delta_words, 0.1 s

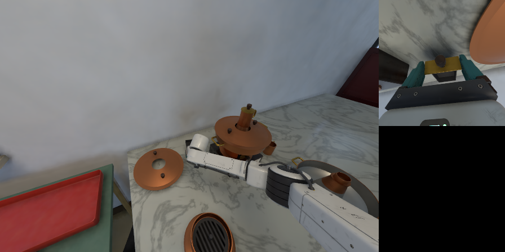R 29 616 533, -8 88 47, -98 0 -17, 83. Base. Camera 666, 0 60 80, 100 0 0

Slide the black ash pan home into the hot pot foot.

R left 30 up 24 near 26 tipaway 0 close 10 B500500500
